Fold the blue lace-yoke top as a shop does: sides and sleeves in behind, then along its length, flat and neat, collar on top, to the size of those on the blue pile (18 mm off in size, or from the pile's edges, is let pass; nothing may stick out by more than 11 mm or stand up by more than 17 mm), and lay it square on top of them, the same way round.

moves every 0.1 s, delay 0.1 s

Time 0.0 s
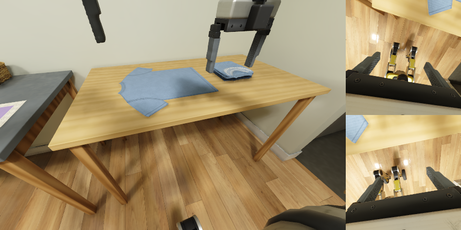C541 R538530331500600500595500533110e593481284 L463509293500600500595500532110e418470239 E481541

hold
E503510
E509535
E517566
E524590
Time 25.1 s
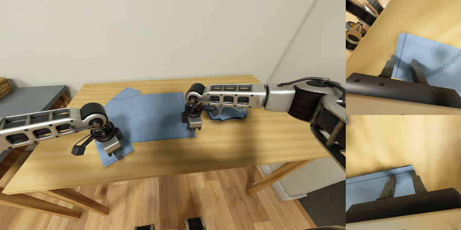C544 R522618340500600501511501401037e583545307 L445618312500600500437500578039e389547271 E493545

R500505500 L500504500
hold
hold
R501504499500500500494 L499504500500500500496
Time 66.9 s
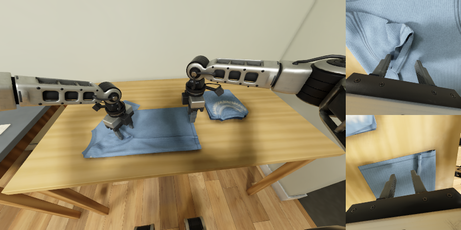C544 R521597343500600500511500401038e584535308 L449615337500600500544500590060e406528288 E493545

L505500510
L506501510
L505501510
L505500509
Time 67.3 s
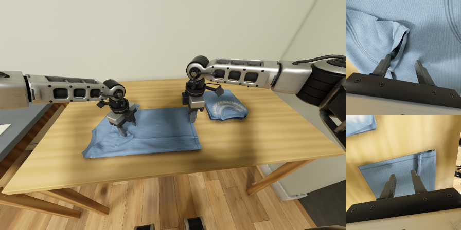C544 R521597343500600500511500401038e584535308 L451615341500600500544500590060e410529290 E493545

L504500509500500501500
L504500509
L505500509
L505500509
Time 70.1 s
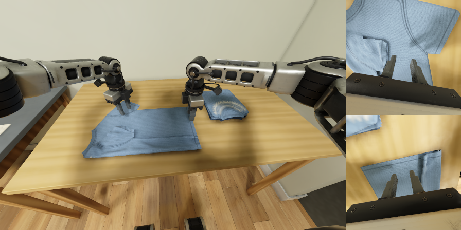C544 R521599347500600500511500401032e582536309 L443602360501600500545500589036e419530294 E493545

R500500501 L481494500
R500501501 L488496500
hold
hold
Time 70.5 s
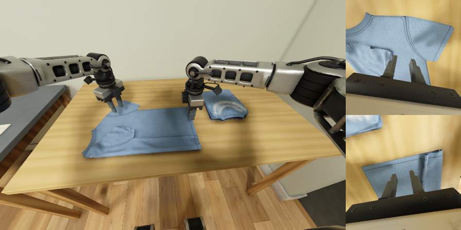C544 R521599348500600500511500401032e581536309 L435600360501600500544500590032e415529293 E493545

hold
B504500500
B516500500
R500500501 B532500500
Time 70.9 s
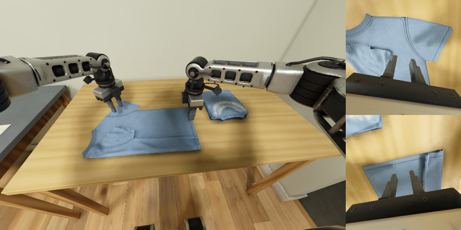C544 R521599348500600501511500401032e581536309 L435599360501600500544500590032e415529293 E493545

B545500500
B552500500
B552500501
B544500501
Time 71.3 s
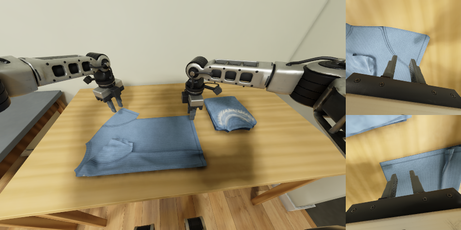C544 R521599348500600500511500401032e582536306 L435599360500600500544500590032e416529290 E493545

B530500500
B513500500
hold
hold
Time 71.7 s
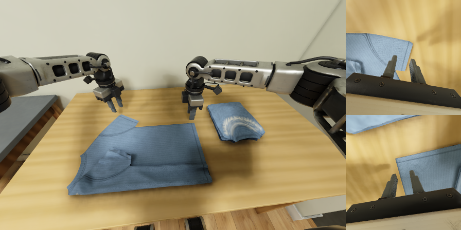C545 R521600348500600500511500401032e581536308 L435600360501600499544500590032e415529293 E493545

hold
hold
hold
hold
R500505500 L500505501
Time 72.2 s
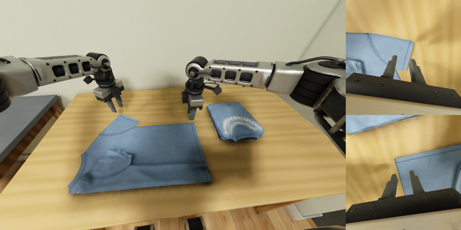C544 R521599348500600500511500401032e581536309 L435599360501600500544500590032e415529293 E493545

R501510501 L499510501500499500500
R501514501 L499514502
R501516501 L498516502500499500500
R501518501 L499518502500499500500
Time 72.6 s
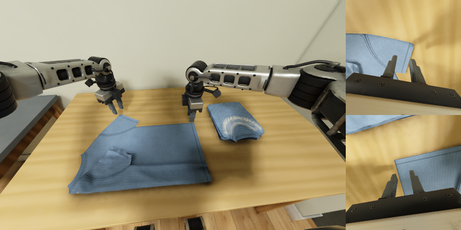C544 R522604348500600500511500401032e581538309 L435604361501600500543500590032e416531293 E493545

R501519502 L499518503
R501518502 L499518503500499501500
R501517501 L498517502500498501500
R501514501 L499515502
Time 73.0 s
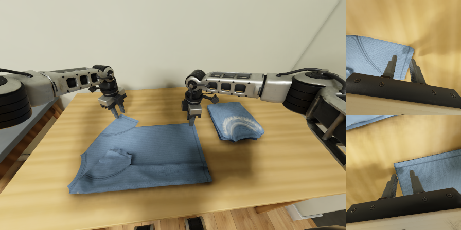C544 R522612349500600500511500401032e580541309 L434612362500600499541501591032e419536294 E493545

R501512501 L499512502
L500506501
R500502500
R500500500
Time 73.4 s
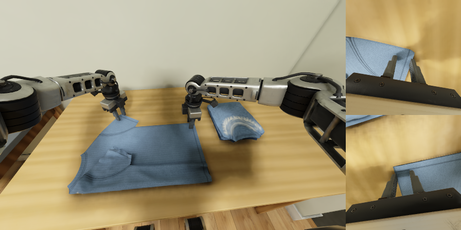C544 R522616349500600500511500401032e579544308 L434616362500600500541500591032e422540295 E493545

L499500500
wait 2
L500501500
R500502500 L500502500
R500504500 L501503500
R500504500 L500504500
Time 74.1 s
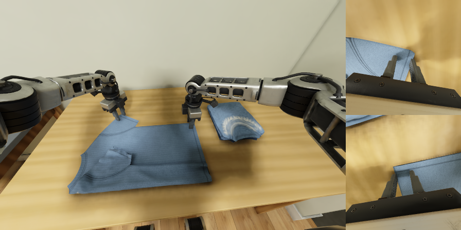C544 R523616349500600500511500401032e579544308 L434616362500600500541500591032e422540295 E493545

R500503500 L500504500
R500503500 L500503500
R500504500 L500503500
R500504500 L500504500
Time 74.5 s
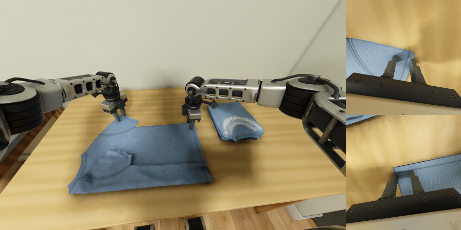C544 R523618349500600500511500401032e579545308 L434618362500600500541500591032e422541295 E493545

R500504500500500500494 L500505500500500500494
hold
hold
hold
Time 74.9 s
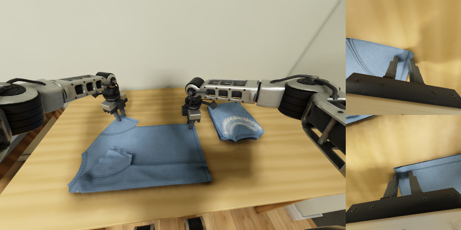C544 R522618350500600500511500401026e579545309 L434618363500600500540500591026e422541295 E493545

R500504500500500500495 L500504499500500500495
hold
L500505499
hold
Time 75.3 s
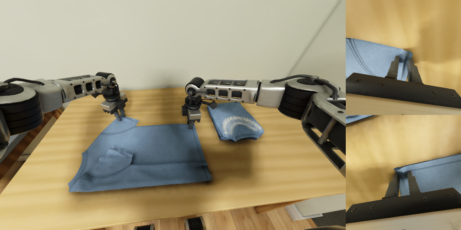C544 R522618350500600500511500401021e579545309 L434618363500600501540499591022e422541295 E493545

R500503501500500500495 L500505499499500500495
hold
L500504499
hold
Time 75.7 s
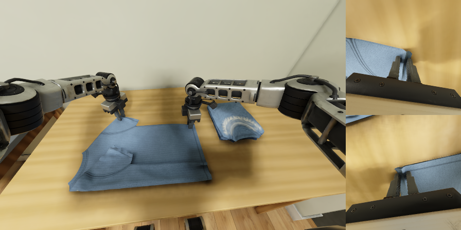C544 R522618350500600500511500401016e579545309 L434618363500600501540499591017e422541295 E493545

R500503501500500500495 L500505499499500500494
hold
hold
R501504500
R501504500500501500494 L500504499499500500494
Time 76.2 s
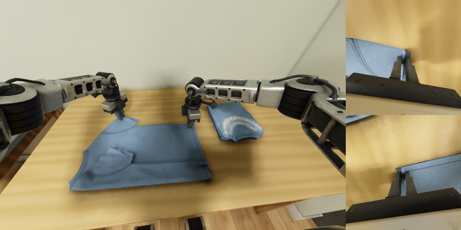C544 R522618350500600500511500401012e579545309 L434618363500600500540500592011e422541295 E493545

L500505499499500500494
R500503500500500500500
L500505499500500500500
R500504500
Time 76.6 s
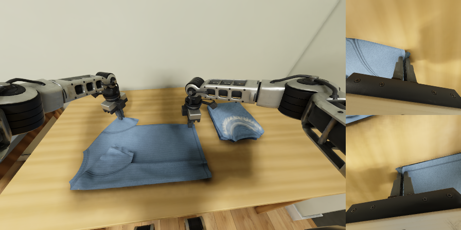C544 R522618350500600500511500401004e579545309 L434618363500600500540500592005e422541295 E493545

L499504499499500500490
L500504499499500500500
R501505500 L500505500
hold
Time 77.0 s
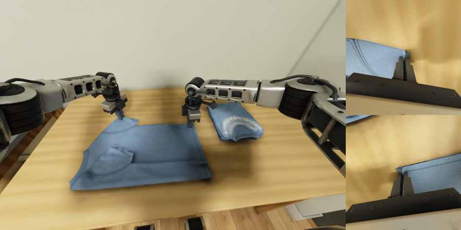C544 R522618350500600500511500401005e579545309 L434618363500600500540500592004e422541295 E493545

hold
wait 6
L500504499
hold
hold
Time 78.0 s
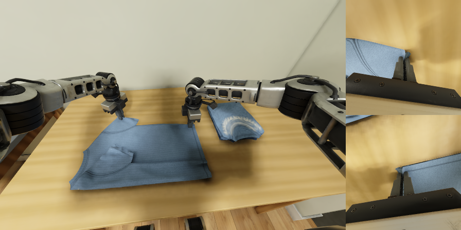C544 R522618350500600500511500401005e579545309 L434618363500600500540500592004e422541295 E493545

R500504500 L500505500
hold
hold
R500505500
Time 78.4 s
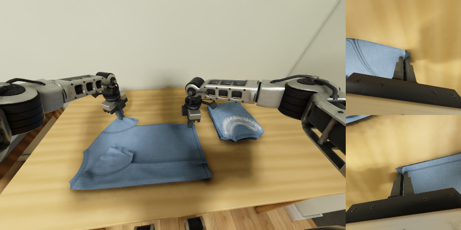C544 R522618350500600500511500401005e579545309 L434618363500600500540500592004e422541295 E493545

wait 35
R501503499 L500500497500499500500
R501501498 L500495494500498500500
R501499497501500500500 L500490492500498500500
R501497497 L501487491500498499500
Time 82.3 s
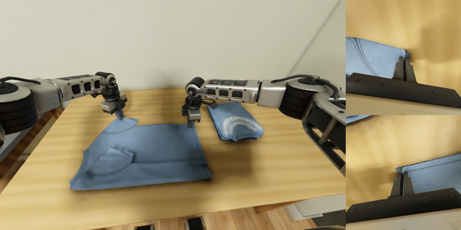C545 R522618349500600500511500401004e579545308 L434617361500600501539500592004e420539294 E493545

R500495497502500500500 L501487491500497499500
R500495496502500500500 L500487490501496499500
R501495496502500500500 L500486489501496500500
R501494495503500501500 L501486488501496500500
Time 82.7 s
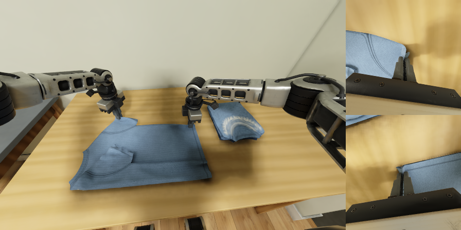C545 R523616347500600503511503401004e581544308 L434611357501600502535498594004e412534291 E493545

R501493495503500501500 L501486487502495499500
R501493495504500500500 L501485486502494499500
R500493494505500500500 L501485484503494499500
R501493493505500501500 L502485483503493499500
